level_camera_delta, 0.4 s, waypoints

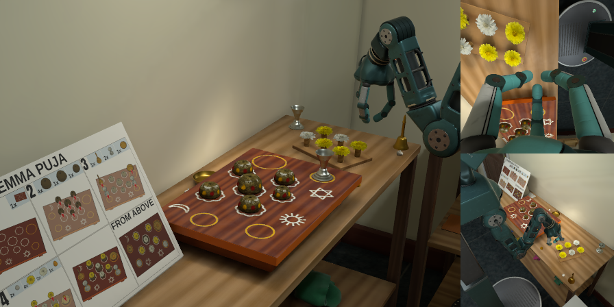R 371 606 1661, 0 100 -1, 37 -1 -93, 17, tips 0 -17 151, 14 8 151, -15 9 151. Base. Camera 763, 1 40 92, 100 -3 0

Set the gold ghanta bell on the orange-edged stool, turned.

R575501598501549499507t500497502i504503502m497502502 B500500500
